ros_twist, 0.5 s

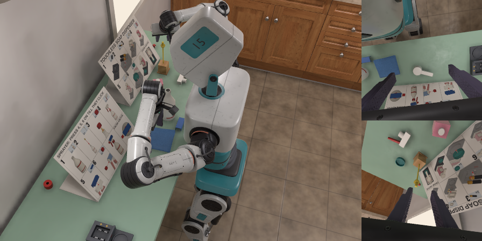R 405 -413 317, 27 -50 -82, 88 47 0, 44. L 245 182 316, 0 0 -100, 0 100 0, 128. Base. Camera -73 1004 1457, 16 -62 -76, -96 -28 3

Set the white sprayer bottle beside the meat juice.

right_twist: {linear: {x: 0.001, y: 0.001, z: 0.000}, angular: {x: 0.00, y: 0.00, z: 0.00}}
right_gripper: {position: 0.044}
left_twist: {linear: {x: -0.002, y: 0.001, z: 0.000}, angular: {x: 0.00, y: 0.00, z: 0.00}}
left_gripper: {position: 0.128}
cmd_vel: {linear: {x: 0.010, y: 0.000}, angular: {z: -0.174}}
